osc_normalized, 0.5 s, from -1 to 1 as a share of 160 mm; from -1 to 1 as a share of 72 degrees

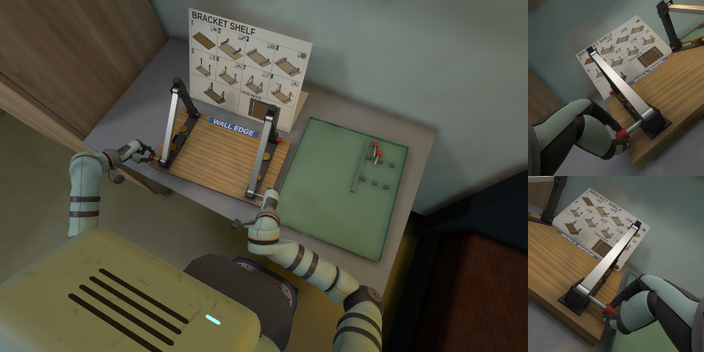R 399 62 39, 23 27 -93, 96 7 26, 3, tips 12 28 104, 14 50 105, 6 38 52. L 354 486 39, 26 -24 -94, -97 -7 -25, 4, tips 13 -27 104, 14 -48 106, 6 -38 53. Base. Camera 192 -83 833, 31 22 -92, 46 -89 -5

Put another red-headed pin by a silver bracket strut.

[0.000, 0.000, 0.000, 0.000, 0.000, 0.000, 1.00, 0.009, 0.001, -0.005, 0.000, 0.000, 0.000, 0.000, 0.000, 0.000, -0.001, -0.013, -0.001, 0.000, 0.000, 0.000, 1.00, 0.000, 0.000, 0.000, 0.000, 0.000, 0.000, 0.000, 0.000, 0.000, 0.000, 0.000, 0.000]
